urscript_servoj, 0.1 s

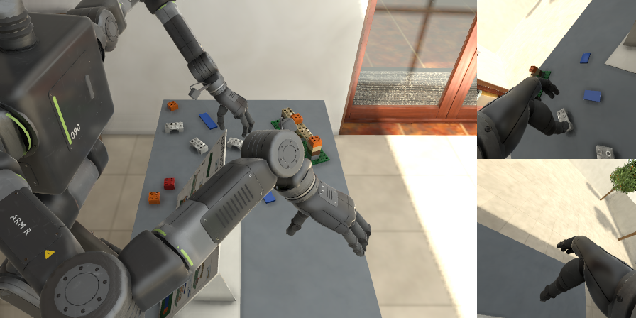R joints 86 37 -80 95 -124 78 -122, 567 -146 1095, 0 0 -100, 100 0 0, 96, tips 15 -12 123, 21 106 124, 4 106 125, -13 107 122, -28 104 102. L joints 8 93 -53 119 24 -21 59, 314 397 868, 0 0 -100, -98 22 0, 62, tips 15 -8 124, 23 -85 125, 6 -85 125, -10 -40 66, -22 -39 59. Torso joints 382. Base. Camera 478 -599 1688, -11 72 -69, 99 15 0
servoj([1.5062, 0.6439, -1.3944, 1.6546, -2.1589, 1.3603, -2.1209]) # right
rq_move(0) # right
set_thumb([0.015, -0.012, 0.123]) # right
set_index([0.021, 0.106, 0.124]) # right
set_middle([0.004, 0.106, 0.125]) # right
set_ring([-0.013, 0.107, 0.122]) # right
set_little([-0.028, 0.104, 0.102]) # right
servoj([0.1445, 1.6215, -0.9322, 2.0790, 0.4242, -0.3615, 1.0383]) # left
rq_move(90) # left
set_thumb([0.015, -0.008, 0.124]) # left
set_index([0.023, -0.085, 0.125]) # left
set_middle([0.006, -0.085, 0.125]) # left
set_ring([-0.010, -0.040, 0.066]) # left
set_little([-0.022, -0.039, 0.059]) # left
set_torso([0.382])
set_base([0.000, 0.000, 0.0000])

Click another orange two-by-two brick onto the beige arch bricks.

servoj([0.1202, 1.6326, -1.0118, 2.1713, 0.2063, -0.3200, 1.0968]) # left
rq_move(89) # left
set_little([-0.021, -0.039, 0.059]) # left
set_base([0.000, 0.000, 0.0002])
